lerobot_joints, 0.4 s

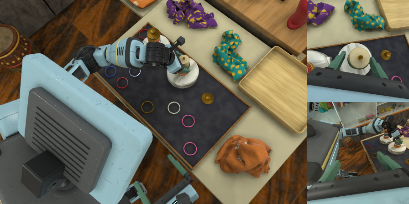R joints 77 33 0 139 -64 89 4, 304 -128 356, -3 92 -40, 100 2 -3, 110. L joints 92 32 -53 94 -132 83 33, 659 173 128, 55 -14 -82, -26 -96 -1, 72. Torso joints 384. Base. Camera 353 -151 1004, 11 29 -95, 80 -59 -9
{"right_j1.pos": 77.0, "right_j2.pos": 33.5, "right_j3.pos": 0.1, "right_j4.pos": 139.2, "right_j5.pos": -63.8, "right_j6.pos": 88.7, "right_j7.pos": 3.6, "right_grip.pos": 100, "left_j1.pos": 91.7, "left_j2.pos": 32.3, "left_j3.pos": -53.5, "left_j4.pos": 94.4, "left_j5.pos": -131.9, "left_j6.pos": 82.5, "left_j7.pos": 32.6, "left_grip.pos": 65, "t1.pos": 384.5, "forward.pos": 0.0, "left.pos": 0.0, "turn_left.pos": 0.0}

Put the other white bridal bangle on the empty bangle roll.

{"right_j1.pos": 77.0, "right_j2.pos": 33.5, "right_j3.pos": 0.1, "right_j4.pos": 139.2, "right_j5.pos": -63.8, "right_j6.pos": 88.7, "right_j7.pos": 3.6, "right_grip.pos": 100, "left_j1.pos": 90.5, "left_j2.pos": 35.4, "left_j3.pos": -52.6, "left_j4.pos": 103.4, "left_j5.pos": -130.3, "left_j6.pos": 86.4, "left_j7.pos": 35.8, "left_grip.pos": 65, "t1.pos": 384.5, "forward.pos": 0.0, "left.pos": 0.0, "turn_left.pos": 0.0}
